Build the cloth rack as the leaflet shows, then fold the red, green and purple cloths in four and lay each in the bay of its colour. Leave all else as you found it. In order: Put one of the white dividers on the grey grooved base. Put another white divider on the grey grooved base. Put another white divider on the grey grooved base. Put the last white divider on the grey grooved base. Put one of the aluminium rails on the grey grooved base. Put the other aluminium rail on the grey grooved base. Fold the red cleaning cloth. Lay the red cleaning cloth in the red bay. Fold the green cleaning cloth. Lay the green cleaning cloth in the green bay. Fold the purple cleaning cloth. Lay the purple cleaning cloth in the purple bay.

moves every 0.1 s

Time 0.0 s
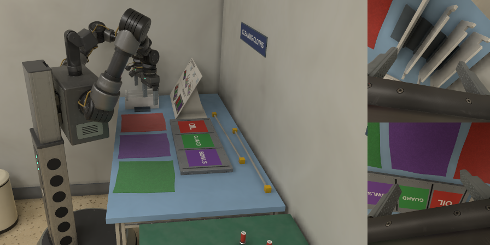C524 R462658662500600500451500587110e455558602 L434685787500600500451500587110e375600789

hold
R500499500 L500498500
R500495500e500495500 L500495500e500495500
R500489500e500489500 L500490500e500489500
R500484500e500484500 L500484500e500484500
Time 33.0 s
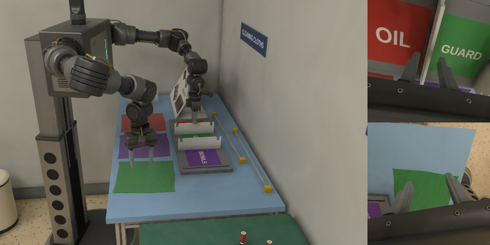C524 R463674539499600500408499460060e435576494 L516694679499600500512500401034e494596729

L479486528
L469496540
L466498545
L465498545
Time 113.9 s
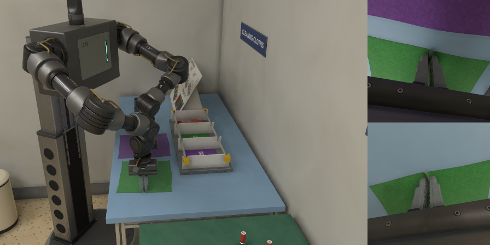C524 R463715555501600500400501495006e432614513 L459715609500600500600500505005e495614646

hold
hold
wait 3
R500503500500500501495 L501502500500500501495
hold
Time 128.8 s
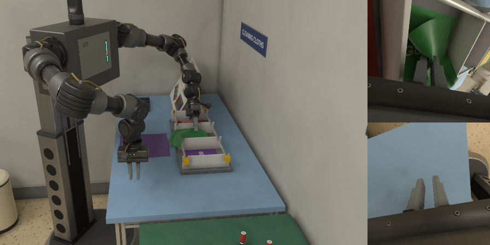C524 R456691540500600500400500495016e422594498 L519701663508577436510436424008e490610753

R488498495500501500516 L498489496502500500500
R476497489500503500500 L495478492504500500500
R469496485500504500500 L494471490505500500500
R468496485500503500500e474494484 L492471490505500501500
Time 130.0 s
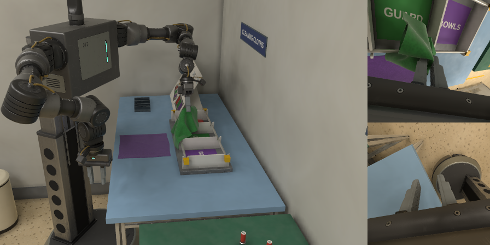C524 R423687526500600500400500508032e389591483 L507667653506591459512458410008e502591741

R470496487500503500500 L486466489510497504500
R470496486500503500500 L485465488510495504500
R469497486500503500500 L484465488510493504500e514461459
R471497487500503500500 L484464487510492504500e510450457
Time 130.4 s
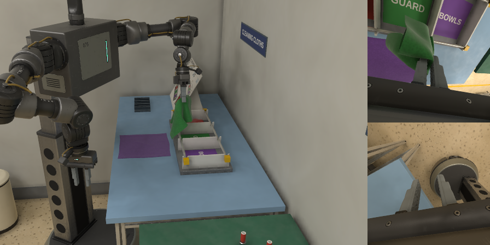C524 R410685520500600500401500512032e372590481 L501653649504596472519471406008e509578727

R482498492 L484465486510490504500e505444456
L484466483510488504500e500442454
R500500500 L482471479509486504500e496448452
L481476473507483505500e495461451
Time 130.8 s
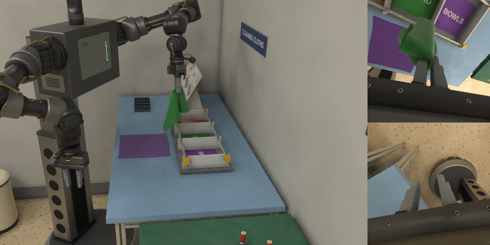C524 R405685518500600500401500514032e365590481 L495639642503599485536485408008e509555709

L478484468504481504500e496476452
L476491463502480503500e497486451
L476497461500479503500e496493451
L477499459499478503500
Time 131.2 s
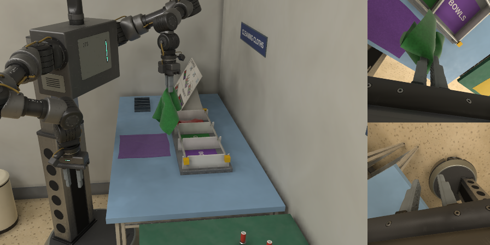C524 R405685518500600500401500514032e366590481 L485635627502599490561491422008e507548688

L477500459499478503500
L477500459499478502500
L478501459499479502500
L478502458498479502500
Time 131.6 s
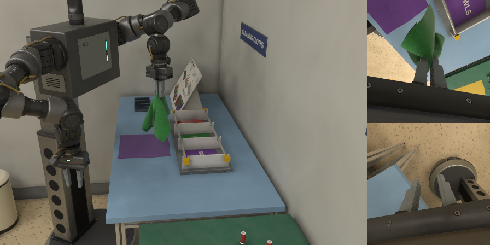C524 R406685518500600500401500514032e366590481 L476635610502599489583493444007e503548669

L481504458497480502500
L484505458497481502500e486506462
L487508458497482503500e485507464
L489510458497484502500e487511467
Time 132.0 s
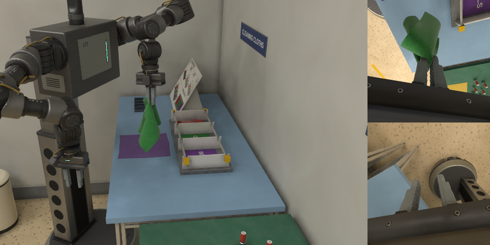C524 R406685518500600500401500514032e366590481 L468637593502599487595494470007e497551652

L492511459496486502500e488516469
L495512459496487502500e488515472
L498514460496487502500
L499515461496488501500
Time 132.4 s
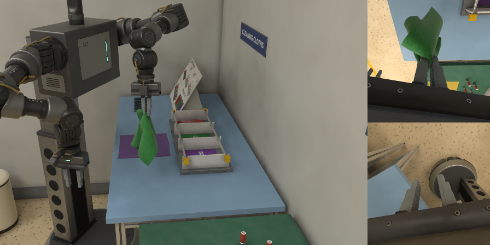C524 R406685518500600500401500514032e366590481 L466642576502598483599497490007e491557640

L499515461496489501500
L499514460495489501500
L499515460495489502500
L499514463496490502500
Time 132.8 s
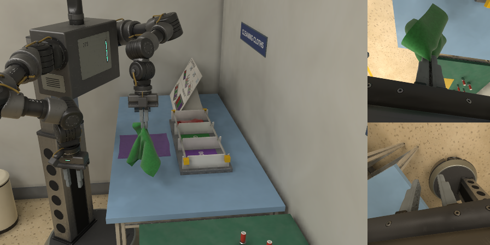C524 R406685518500600500401500514032e366590481 L465648561502598478600498504003e485565629

L500509477497493501500
L500503491
hold
hold
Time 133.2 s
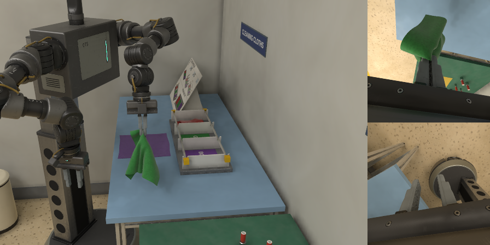C524 R406685518500600500401500514032e366590481 L464651553503597476599500513003e482568625

hold
hold
hold
R499500499
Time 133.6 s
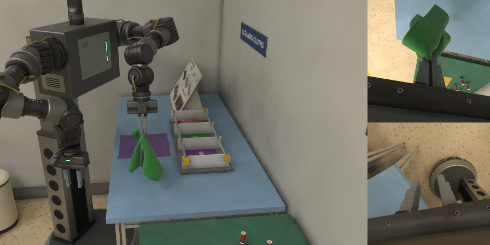C524 R406685518500600500401500514032e366590481 L464651553503597475599500512003e482568626

hold
hold
hold
hold
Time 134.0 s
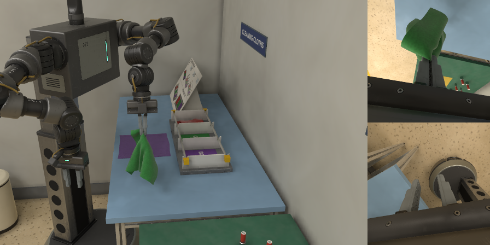C524 R405685518500600500401500514032e365590481 L464651553503597475599500512003e482568626

hold
hold
R500499501 L500500501
hold
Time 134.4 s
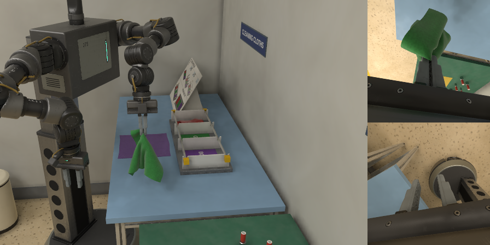C524 R405685518500600500401500514032e365590481 L464651553503597475599500512003e482568626

hold
hold
R500500500
hold
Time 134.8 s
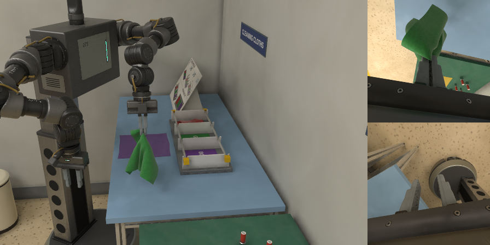C524 R405685518500600500401500514032e365590481 L464651553503597475599500512003e482568626

hold
hold
hold
hold
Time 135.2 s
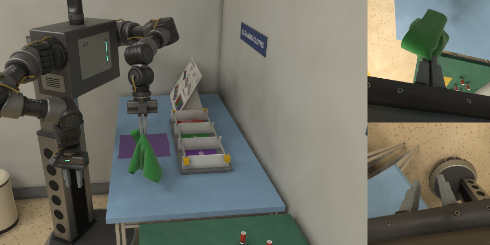C524 R405685518500600500401500514032e365590481 L464651553503597475599500512003e482568626

hold
hold
hold
hold
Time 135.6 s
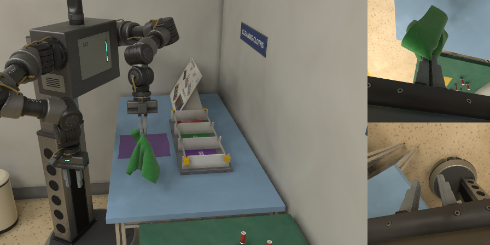C524 R405685518500600500401500514032e365590481 L464651553503597475599500512003e482568626

hold
hold
hold
hold
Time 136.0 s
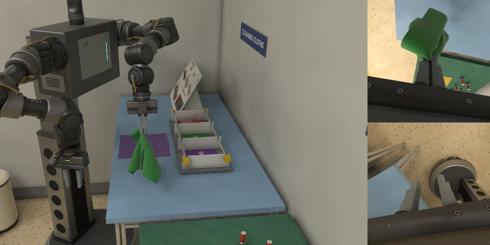C524 R405685518500600500401500514032e365590481 L464651553503597475599500512003e482568626

hold
hold
hold
hold
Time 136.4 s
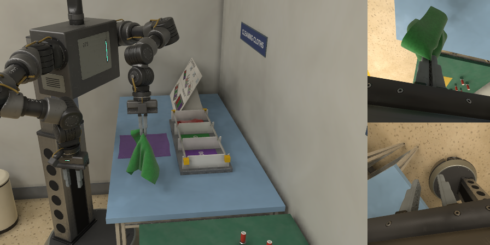C524 R405685518500600500401500514032e365590481 L464651553503597475599500512003e482568626

hold
R511500504500499500500 L499511504501500500500
R522500508500497500500 L499522508502500500500
R528500510500496501500 L499527512503500500500
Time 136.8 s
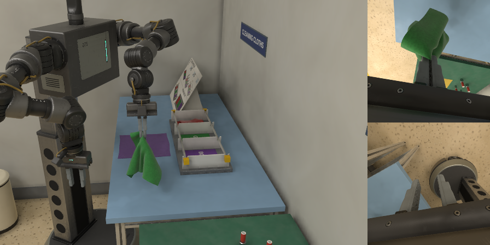C524 R409685520501600500401501512032e371590481 L464655554503597477599500512003e483571625

R528500510500496501500e537497503 L500527514503500501500
R527499511500496500500 L499525515503500501500
R526499510500496499500 L498524517503500500500
R525500511500496500500 L496522519504500500500
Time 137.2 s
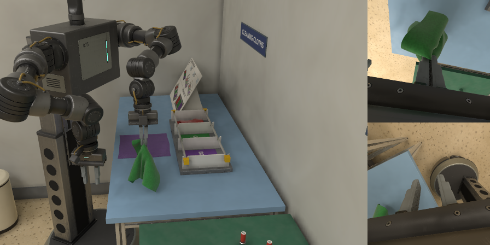C524 R421685524500600500400500506032e385589483 L464666560502598481599500512003e485578626

R526500511500496500500 L496521520504500501500
R526500512500496500500 L497520521504500501500
R526501513500497500500 L498520522503500500500
R525501514500497500500 L498519522503500500500
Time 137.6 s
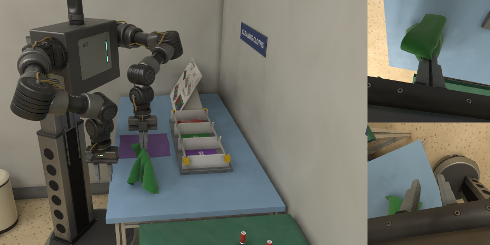C524 R432685528500600500400500501032e398590486 L462675569502599486599500512003e487583628

R524501515500497500500 L497519522503500501500
R523501516500497499500 L497519522503500501500
R523501516500497499500 L497519521503500500500
R523501517500497500500 L497519521504500500500
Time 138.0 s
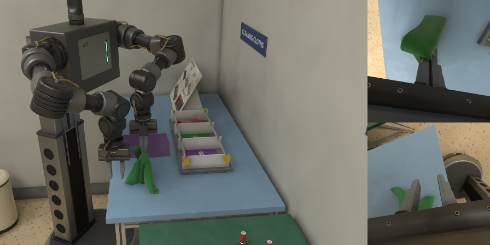C524 R441686534500600500400500496032e409591491 L461683578501600490599500512003e490589631

R522502518500497500500e527500515 L497518521
R521502519e526501516 L497517521503500501500
R521502519500498500500e525500516 L497517520503500501500
R520503520500498500500 L497517520503500500500
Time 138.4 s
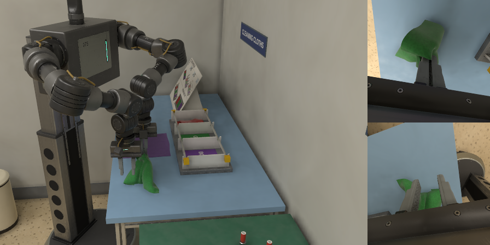C524 R451686542500600500400500493032e420591497 L460690586500600495599500512003e492594634

R519503520500498500500 L497516519502500500500
R519502521500498500500 L498516519502500500500e503507505
R519502521500498500500 L497516519503500501500e503509506
R520503522500498499500 L498516519e502510505
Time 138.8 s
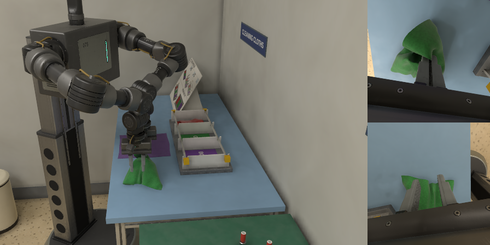C524 R459688550499600500401499490032e430592505 L459697594500600498599500512003e493598636

R518503520500498499500 L498515517502500500500e503511507
R511502513 L498510511
R504500505
hold
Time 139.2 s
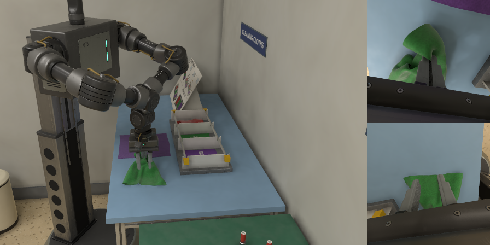C524 R464689556500600500401500488032e435593510 L459701599500600500599500512003e494601638

hold
hold
hold
hold
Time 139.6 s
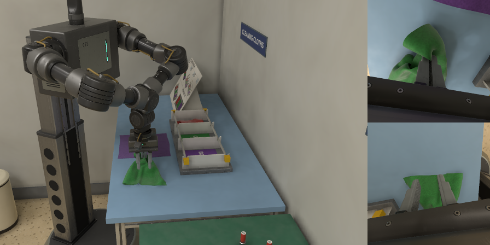C524 R464688556500600500401500488032e435593510 L459701599500600500599500512003e494601638

hold
R499514511500503500500 L500500501498500500500
R499529522500506500500 L500501502496500500500
R498538529500507500500 L500502502494500500500
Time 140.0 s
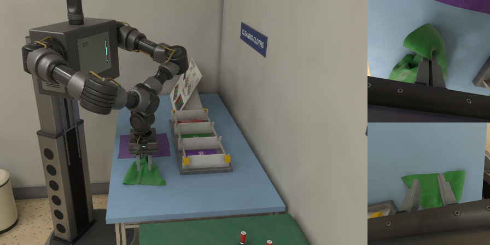C524 R463694560500600500400500492032e437598513 L459701599500600497599500512003e495601640

R499537528500507500500 L500502503494500499500
R499539521500505500500 L500502502494500499500
R498538512500503500500 L499501502495500499500
R498528505 L499501501495500499500
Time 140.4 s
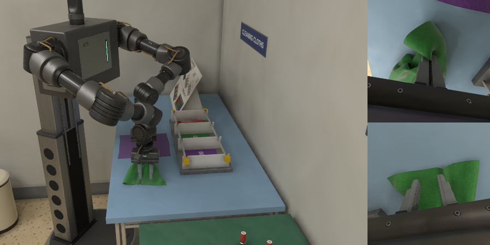C524 R463710569500600500400500500032e440611521 L459702600501599489599500512003e497603644

R500514502 L499501501495500500500
R501507501e500502501 L500502502494500500500
R501505501e501500501 L501502503494500499500
R507503501500498500500 L504501503
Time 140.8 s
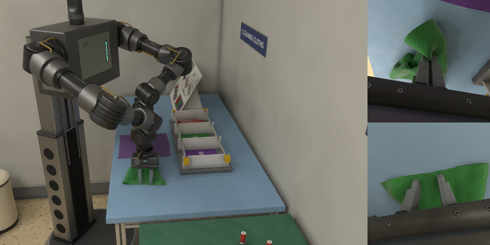C524 R463714569500600500400500500032e440614522 L459703601502598481599500512003e499605648

R513502501500497500500 L508500501
R517502502500496500500 L511500500
R517502502500496500500 L512501501
R517502502500495500500 L512500502
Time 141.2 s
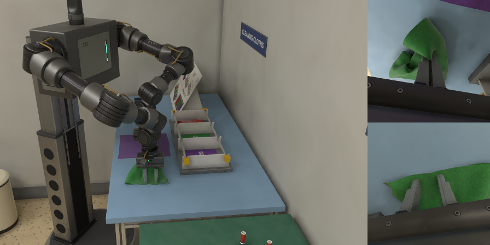C524 R468715570500600499400500496032e443613526 L462703601502598480599500512003e501605651

R517502502501495500500 L511500502
R517502502501496500500 L511500501
R517502502500496500500 L511500501
R518502502500495500500 L512500501e503496505
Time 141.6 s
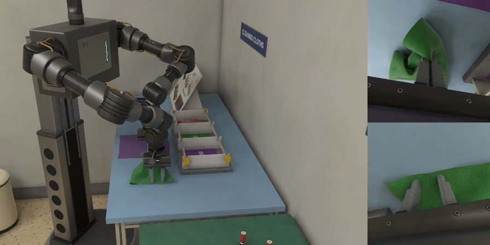C524 R476715571500600500401500489032e446612529 L467703602502598480599500512003e503604654

R516501502500496500500 L511500501e503495504
R509492500500497500500 L507500501
R501480496500499500500
R492471491500501500500
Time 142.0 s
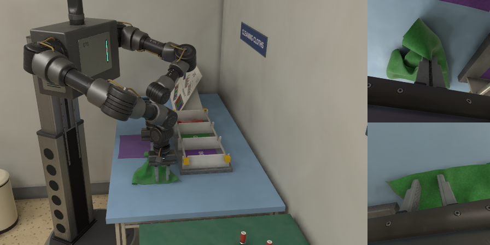C524 R480712571500600500401500484032e447609530 L470703602502598480599500512003e504603655

R486468487500502500500
R483467485500502500500e491476476
R484469486500502500500e490476477
R490480491
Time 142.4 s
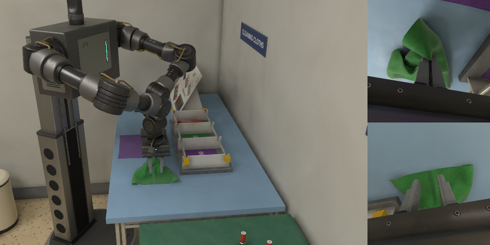C524 R474698565501600500401500487032e443600521 L470703602502598480599500512003e504603655

R496493497
hold
hold
hold
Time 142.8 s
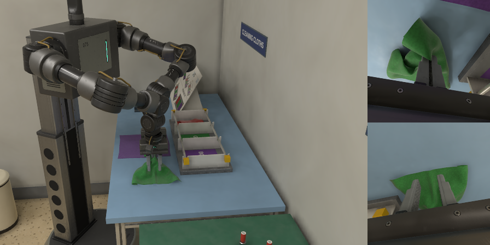C524 R473696564500600500401500488032e443599520 L470703602502598480599500512003e504603655

R493517509500501500500
R488533517500502500500
R488542516
R494538509
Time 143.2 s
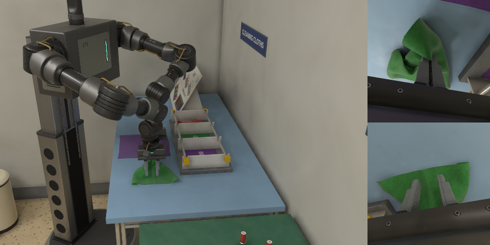C524 R470707569500600500401500489032e443608523 L470703602502598480599500512003e504603655

R497529503
R499516501
R500507500
hold
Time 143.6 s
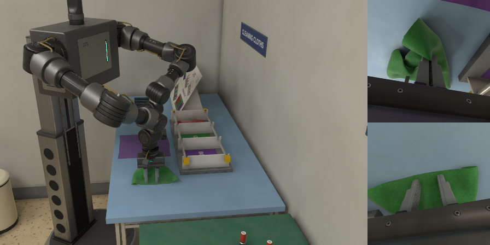C524 R469715570500600500401500489032e443613525 L470703602502598480599500512003e504603655

hold
hold
R499503501500500500490
R499503501500500500490
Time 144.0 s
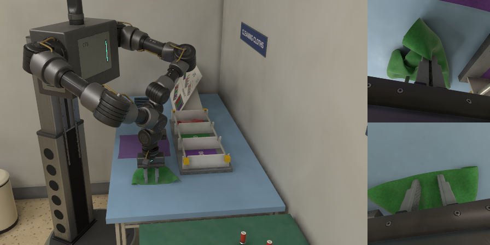C524 R469715570500600499401500489032e443613525 L470703602502598480599500512003e504603655

R499503501501500500490
hold
R500503500500500500490
R500503500500500500490
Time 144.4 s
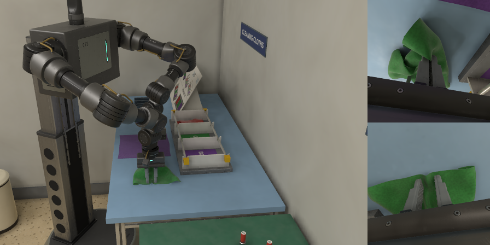C524 R469715570500600500401500489023e443613525 L470703602502598480599500512003e504603655

R500503500500500500490
R499503500500500500491
R499503500500500500495
hold
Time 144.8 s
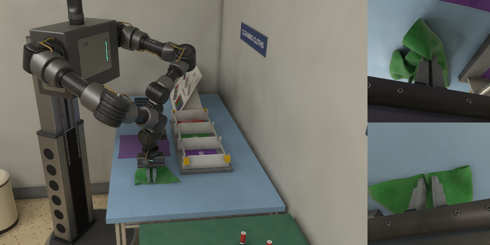C524 R469715570500600499401500490013e443613525 L470703602502598480599500512003e504603655

R499503500501500501495
hold
hold
R499503500500500500503
hold
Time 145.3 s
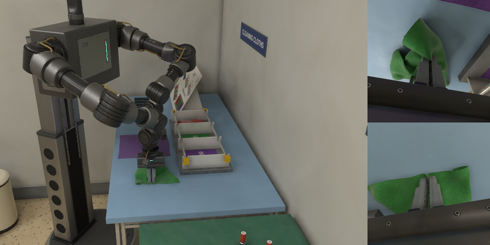C524 R469715570500600500401500490006e443613525 L470703602502598480599500512003e504603655

hold
hold
hold
R499503500500500500495
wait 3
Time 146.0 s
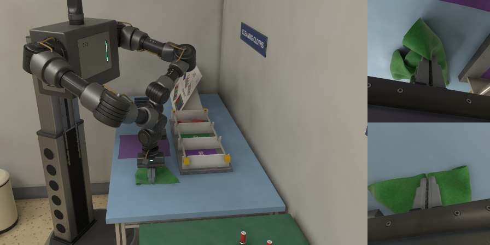C524 R469715570500600500401500490002e443613525 L470703602502598480599500512003e504603655

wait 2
R499500500 L500499500
R499494500 L500498500
R501485498e502487496 L500493499501500500500
R504476495e503479494 L500485499504500501500
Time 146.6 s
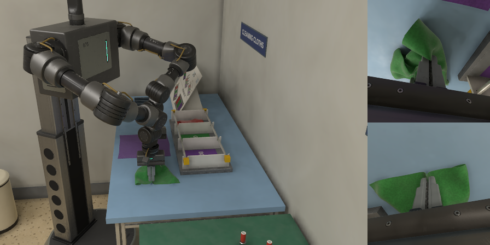C524 R469712570500600500401500490002e443611525 L470702602502598481599500512003e504602655

R505471492500499500500 L501479499506500501500
R505469491 L501478498506500501500
R506469492500499501500 L502478498505500500500
R507469492 L502478498505500500500
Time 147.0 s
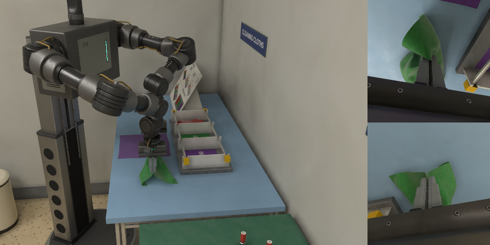C524 R472698566500600500401500488002e443602521 L470692601502599489599500512003e503594651

R507470493500499500500 L503478499505500501500
R507470493 L503479499504500501500
R507470492 L503478498504500500500
R507470492e500474496 L502478498504500500500e496479492
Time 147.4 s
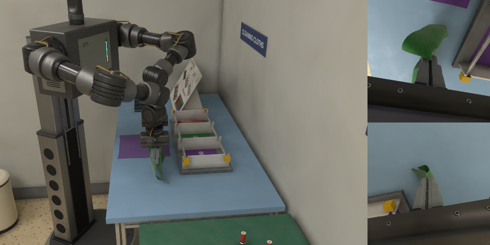C524 R475685563500600500401500488002e442593518 L472682600501600495599500512003e502586648

R507470493e500467498 L503478498504500501500
R507471493e500468499 L503479498504500501500
R506476495e499476499 L503483499
R503488497 L501492500
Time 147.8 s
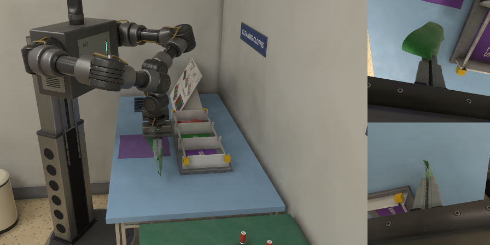C524 R477675560500600500401500488002e442581517 L473675600500600499599500512003e501579647

L500497500501500500500
L500500500
R500500500
hold
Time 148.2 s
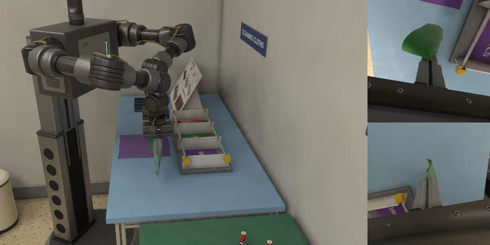C524 R477675560500600500401500488002e442580517 L473675600500600500599500512003e501578646

hold
hold
R500500501 L499500501
hold
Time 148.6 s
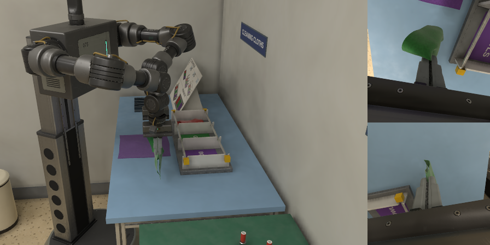C524 R477675560500600500401500488002e442580517 L473675600500600500599500512003e501578646

hold
hold
L500500500
hold
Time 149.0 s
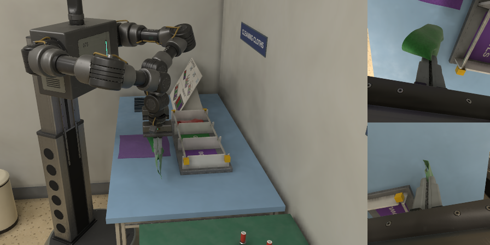C524 R477675560500600500401500488002e442580518 L473675600500600500599500512003e501578646

hold
hold
hold
hold
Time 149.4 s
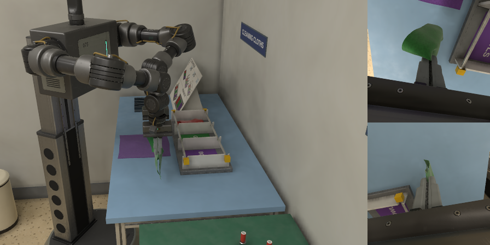C524 R477675560500600500401500488002e442580518 L472675600500600500599500512003e501578646

hold
hold
hold
hold
R487501499 L487502499
